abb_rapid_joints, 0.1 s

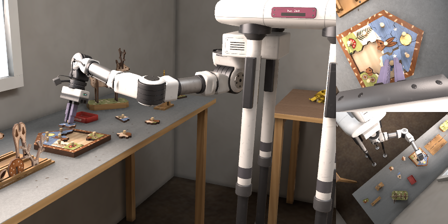R joints -68 88 80 89 111 101 -93, 772 299 931, 8 32 -94, 97 -24 0, 10. Torso joints 608. Base. Camera -262 1586 1385, 42 -87 -25, -90 -43 1
MoveAbsJ [-67.7,88.3,80.4,88.7,111.5,101.0,-93.3], vmax, fine, tool0;
g_MoveTo 10.4;
Set_torso [608.1];
Set_base [0.0,0.0,0.0];

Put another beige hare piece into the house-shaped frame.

MoveAbsJ [-67.3,87.7,81.1,87.5,112.2,100.8,-94.7], vmax, fine, tool0;
g_MoveTo 0.3;
Set_base [0.0,0.2,0.0];
